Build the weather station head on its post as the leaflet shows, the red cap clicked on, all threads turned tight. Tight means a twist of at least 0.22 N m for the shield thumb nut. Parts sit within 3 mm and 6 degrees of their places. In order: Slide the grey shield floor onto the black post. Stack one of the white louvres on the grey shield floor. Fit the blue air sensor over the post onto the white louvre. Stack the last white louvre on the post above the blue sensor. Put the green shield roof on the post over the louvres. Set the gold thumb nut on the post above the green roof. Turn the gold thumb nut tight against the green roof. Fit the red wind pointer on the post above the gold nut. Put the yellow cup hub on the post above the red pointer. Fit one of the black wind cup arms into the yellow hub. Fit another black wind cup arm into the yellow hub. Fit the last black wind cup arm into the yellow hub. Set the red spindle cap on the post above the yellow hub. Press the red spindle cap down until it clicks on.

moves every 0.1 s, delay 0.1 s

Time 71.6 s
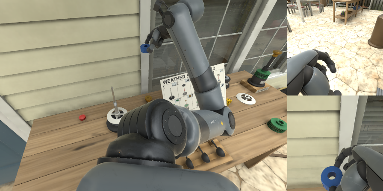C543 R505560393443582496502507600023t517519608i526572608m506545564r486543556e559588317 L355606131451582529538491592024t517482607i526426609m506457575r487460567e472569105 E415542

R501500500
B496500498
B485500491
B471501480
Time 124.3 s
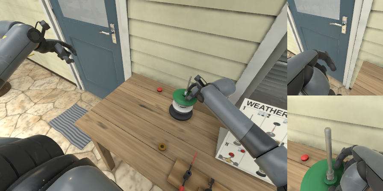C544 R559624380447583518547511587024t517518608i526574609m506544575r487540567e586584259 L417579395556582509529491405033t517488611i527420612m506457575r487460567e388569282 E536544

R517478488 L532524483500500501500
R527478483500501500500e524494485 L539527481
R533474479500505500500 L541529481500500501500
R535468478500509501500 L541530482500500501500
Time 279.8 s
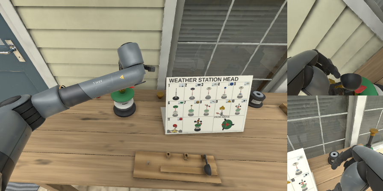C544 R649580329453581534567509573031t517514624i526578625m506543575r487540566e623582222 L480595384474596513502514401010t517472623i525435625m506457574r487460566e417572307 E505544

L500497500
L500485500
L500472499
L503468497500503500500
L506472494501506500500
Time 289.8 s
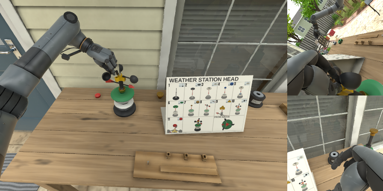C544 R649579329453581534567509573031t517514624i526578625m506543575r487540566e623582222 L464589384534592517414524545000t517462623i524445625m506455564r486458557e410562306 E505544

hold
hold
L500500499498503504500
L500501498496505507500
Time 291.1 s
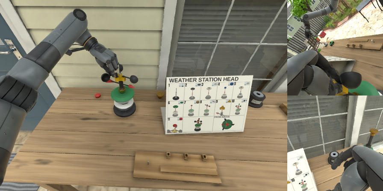C544 R649579329453581534567509573031t517514624i526578625m506543575r487540566e623582222 L464590383524597508415517550000t517462624i524445625m506456567r487458560e417559309 E505544

L499502499501499501500
L500503499
L500503500
L500503500
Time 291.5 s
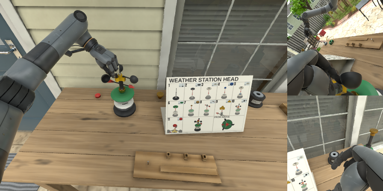C544 R649579329453581534567509573031t517514624i526578625m506543575r487540566e623582222 L464592383523597509414516549000t517462624i524445625m506456568r487458560e415559309 E505544

hold
hold
hold
L500503500
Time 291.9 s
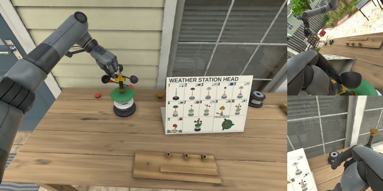C544 R649580329453581534567509573031t517514624i526578625m506543575r487540566e623582222 L464593382523597509414516549000t517462624i524445625m506456568r487458560e415559309 E505544

L501507500500501501500
L501508500
L500505500501500501500
L500503499
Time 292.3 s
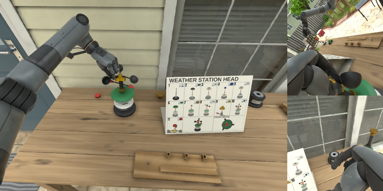C544 R649580329453581534567509573031t517514624i526578625m506543575r487540566e623582222 L464595383523597509415515550000t517462624i524445625m506456568r487458560e416560309 E505544

hold
L499500500
hold
hold
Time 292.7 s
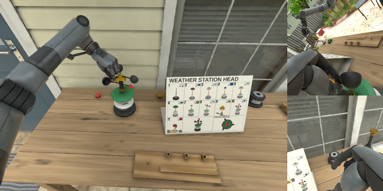C544 R649579329453581534567509573031t517514624i526578625m506543575r487540566e623582222 L464596383522597510414514549000t517462624i524445625m506456568r487458560e415560308 E505544

Lt501496499i500503499
Lt500499500i500501500
Lt500501500i500499500
Lt500502500i500499500
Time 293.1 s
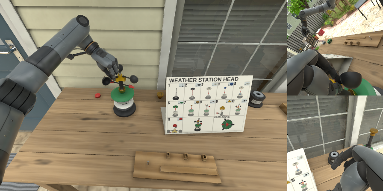C544 R649580329453581534567509573031t517514624i526578625m506543575r487540566e623582222 L464595383522597510414514549000t517463624i524445625m506456568r487458560e415560308 E505544

Lt500502500i500498500
Lt500503500i500498500
Lt500505500i500495500m500500501r500500501
Lt500504500m500501504r500501504
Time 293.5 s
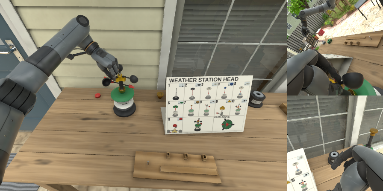C544 R649580329453581534567509573031t517514624i526578625m506543575r487540566e623582222 L464595383522597510414514549000t517465624i524443625m506456568r487458560e415560308 E505544

Lm500500505r500501505
Lm500500505r500501505
Lm500500504
Lr500500502
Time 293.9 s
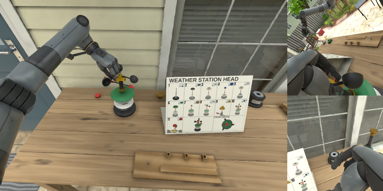C544 R649580329453581534567509573031t517514624i526578625m506543575r487540566e623582222 L464595383522597510414514549005t517469624i525439625m506456572r487460565e415560308 E505544

hold
L500499500
L500497500
L500489500
L500481500
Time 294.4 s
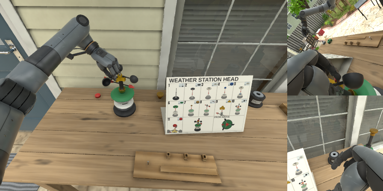C544 R649580329453581534567509573031t517514624i526578625m506543575r487540566e623582222 L464595383522597510414514549005t517469624i525439625m506456575r487460566e415560308 E505544

L500473499
L500468499
L500468500
L500473500
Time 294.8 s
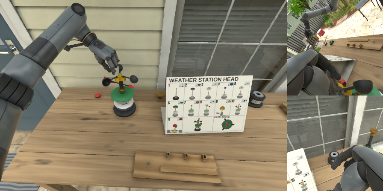C544 R649580329453581534567509573031t517514624i526578625m506543575r487540566e623582222 L464584382522597510414514549005t517469624i525439625m506456575r487460566e416556309 E505544

L500484500
hold
L500499500
hold
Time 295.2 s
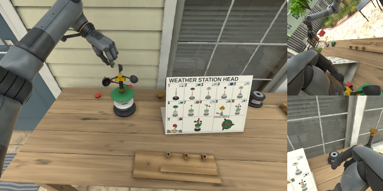C544 R649580329453581534567509573031t517514624i526578625m506543575r487540566e623582222 L464577382522597510414514549005t517469624i525439625m506456575r487460566e417553310 E505544

hold
Lt500505501i501494501
Lt500518502i502479502
Lt500533501i503465501
Lt500538498i503465498
Lt500528496i502476496
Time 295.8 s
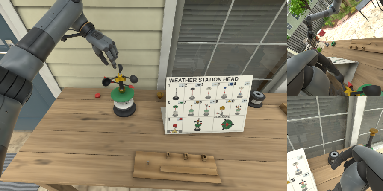C544 R649580329453581534567509573031t517514624i526578625m506543575r487540566e623582222 L464577382522597510414514549031t517485626i527419628m506456575r487460566e417552310 E505544

hold
hold
hold
L496505501498492501500t500499500i500501500
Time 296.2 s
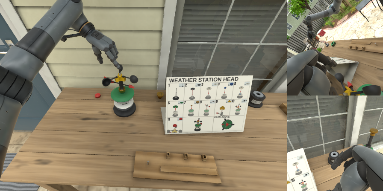C544 R649580329453581534567509573031t517514624i526578625m506543575r487540566e623582222 L464577382522597510414514549068t517512622i529398625m506456575r487460566e417553310 E505544

L491509503497485502500t500493501i499507500e483505491
L488511503497482502500t500489502i499510500e478505487
L489510502498482501500t500486500i499509499
L489509502498482501500t500487494i499508494
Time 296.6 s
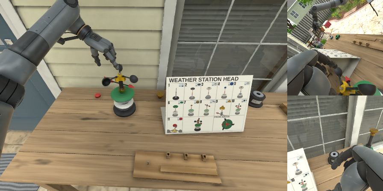C544 R649579329453581534567509573031t517514624i526578625m506543575r487540566e623582222 L460580383518598510406514533059t517506623i528406626m506456575r487460566e411554307 E505544

L489508502497481501500t500489491i499510489
L489508502497481501500t500495493i500505493
L489508502498482501500t500496493i500503493
L489508502498482500500t500497499i500501500
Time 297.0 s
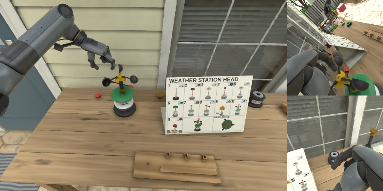C544 R649580329453581534567509573031t517514624i526578625m506543575r487540566e623582221 L456584384513599510401513505038t517491616i527418617m506456575r487460566e403557301 E505544

L489508501497482500500t500498497i500501497
L488508502497481500500i500500499
L488508502498481500500
L488509502498482500500e486497486
